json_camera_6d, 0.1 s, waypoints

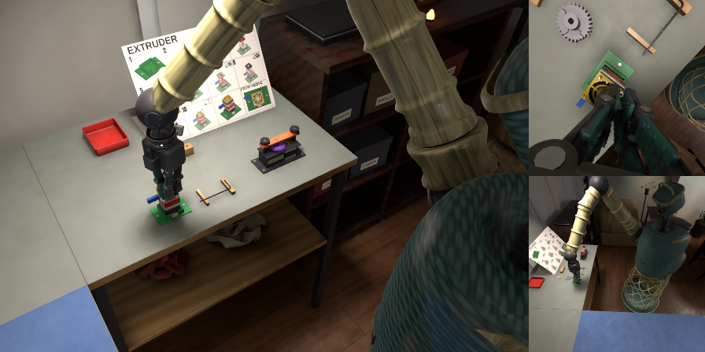R -224 29 1120, -3 72 69, 82 41 -41, 5. Base. Camera 895, 2 -73 -68
{"arm": {"position": [-0.224, 0.029, 1.120], "rotation": [0.578, -0.552, 0.601, 0.816, 0.413, -0.405], "gripper": 0.005}, "base": [0.000, 0.000, 0.000]}

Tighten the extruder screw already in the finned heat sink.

{"arm": {"position": [-0.229, 0.029, 1.125], "rotation": [0.848, -0.347, 0.401, 0.529, 0.598, -0.602], "gripper": 0.000}, "base": [0.000, 0.000, 0.000]}
